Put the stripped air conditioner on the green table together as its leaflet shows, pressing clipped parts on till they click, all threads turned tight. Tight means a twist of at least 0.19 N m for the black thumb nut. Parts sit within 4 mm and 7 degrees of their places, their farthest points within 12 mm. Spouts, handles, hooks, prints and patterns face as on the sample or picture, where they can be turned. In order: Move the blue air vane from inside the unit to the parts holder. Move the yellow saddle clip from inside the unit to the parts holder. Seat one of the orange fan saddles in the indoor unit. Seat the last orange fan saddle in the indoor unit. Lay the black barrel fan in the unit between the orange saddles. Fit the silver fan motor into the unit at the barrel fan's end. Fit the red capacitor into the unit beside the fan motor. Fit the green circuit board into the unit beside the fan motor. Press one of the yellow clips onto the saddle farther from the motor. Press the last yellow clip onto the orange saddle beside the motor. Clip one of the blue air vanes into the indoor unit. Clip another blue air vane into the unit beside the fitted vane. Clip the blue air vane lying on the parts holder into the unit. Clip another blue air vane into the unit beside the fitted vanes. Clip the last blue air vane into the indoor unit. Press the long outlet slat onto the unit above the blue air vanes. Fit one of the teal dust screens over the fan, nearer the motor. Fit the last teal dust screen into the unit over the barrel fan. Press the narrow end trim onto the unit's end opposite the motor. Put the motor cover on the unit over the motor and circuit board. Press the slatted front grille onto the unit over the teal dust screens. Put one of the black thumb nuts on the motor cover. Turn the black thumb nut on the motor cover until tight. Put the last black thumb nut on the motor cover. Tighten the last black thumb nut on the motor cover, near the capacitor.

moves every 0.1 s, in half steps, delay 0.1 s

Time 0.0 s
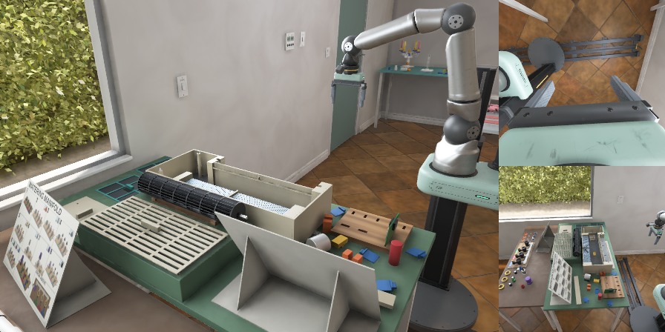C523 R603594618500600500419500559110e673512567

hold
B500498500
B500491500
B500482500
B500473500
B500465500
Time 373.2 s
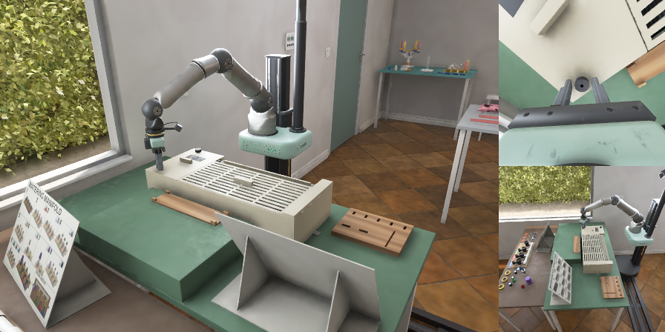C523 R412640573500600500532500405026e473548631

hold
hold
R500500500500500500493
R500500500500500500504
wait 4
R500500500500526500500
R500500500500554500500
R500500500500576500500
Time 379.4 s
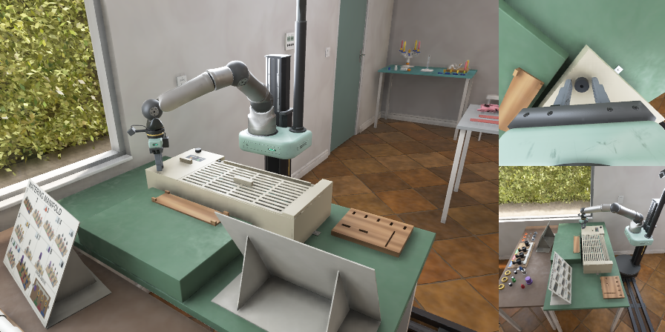C523 R412641573500600499466501594038e488557617

R500500500500400500500
R500498500500400500500
R500500500500398500500
R500500500500398500500e488488512
R500500500500400502500
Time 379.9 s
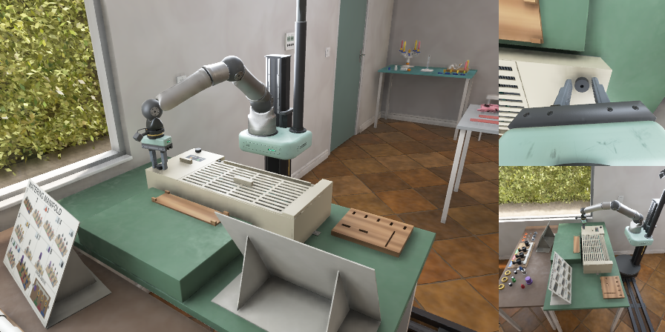C523 R412641573500600500403500524038e484553621

R500500500500400502500
R500500502500400500500
R500500500500400500500
R500500498500400500500e485494515
R500498500500400500500
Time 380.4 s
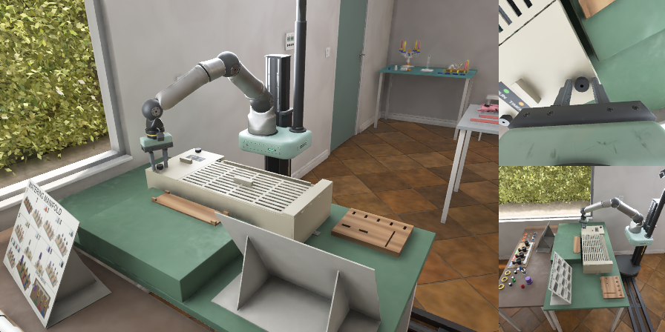C523 R413641573500600500425500434038e479550626

R500500500500398500500
R500500500500398500500
R500500500500402500500
R500500500500418500500e490496510
R500500500500438500500
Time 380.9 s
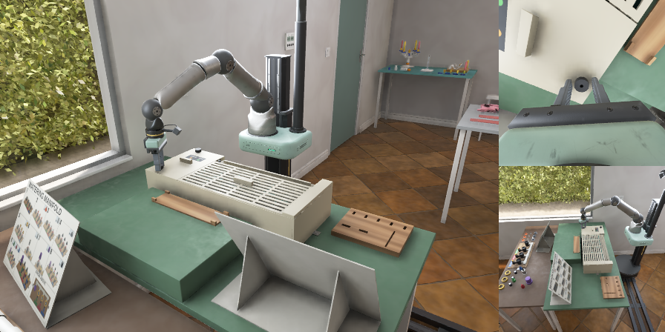C523 R412640573500600500511500401038e474548631

R502502500500466500500
R498500502500488500500
R500500500500498500500
R500500500500502500482
R500500500
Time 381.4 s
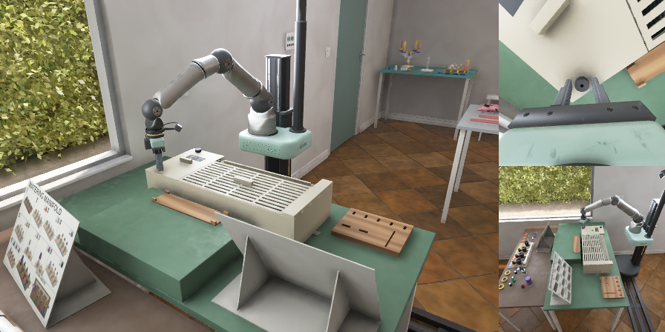C523 R413641573500600500533500406038e473548631

hold
hold
R500500500500500500493
R500500500500500500504
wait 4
R500500500500526500500
R500500500500554500500
R500500500500576500500
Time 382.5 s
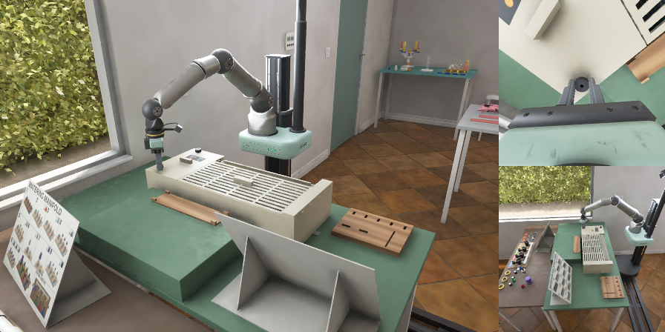C523 R413641573500600500512500401026e474548630

R500500500500592500500
R500500500500600500500e521508481
R500500500500602500500
R500500500500600500500
R500500500500600500500
